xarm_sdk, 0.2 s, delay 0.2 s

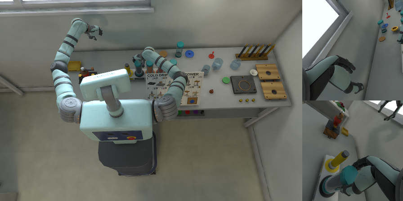R 542 -73 177, -1 -1 -100, 59 81 -1, 53, tips 12 8 105, 18 74 106, 3 73 105. L 651 195 359, 0 0 -100, -83 56 0, 40, tips 13 -13 105, 18 -66 105, 4 -65 105. Base. Camera -308 -159 1419, 40 0 -92, -3 -100 -1
right.set_servo_cartesian([541.6, -73.4, 177.3, -179.4, -0.1, 143.7])
right.set_gripper_position(555)
right.move_thumb(12.4, 8.3, 104.8)
right.move_index(18.3, 73.7, 105.6)
right.move_middle(2.9, 73.5, 105.3)
left.set_servo_cartesian([651.0, 194.7, 359.0, -179.9, 0.0, -123.9])
left.set_gripper_position(422)
left.move_thumb(12.7, -12.8, 104.5)
left.move_index(18.0, -65.7, 105.0)
left.move_middle(3.7, -65.2, 105.1)
base.move(0.0, 0.0, 0.0)

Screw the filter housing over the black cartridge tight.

right.set_servo_cartesian([541.5, -71.6, 176.5, -179.8, 0.0, 96.2])
right.set_gripper_position(401)
right.move_thumb(13.6, 21.9, 103.7)
right.move_index(17.4, 62.8, 105.4)
right.move_middle(3.3, 66.6, 104.7)
left.set_servo_cartesian([651.5, 194.8, 358.7, -179.9, 0.1, -123.9])
left.set_gripper_position(424)
left.move_thumb(12.8, -12.6, 104.6)
left.move_index(18.1, -65.6, 105.9)
left.move_middle(3.7, -65.3, 105.1)
base.move(0.1, 0.1, 0.0)
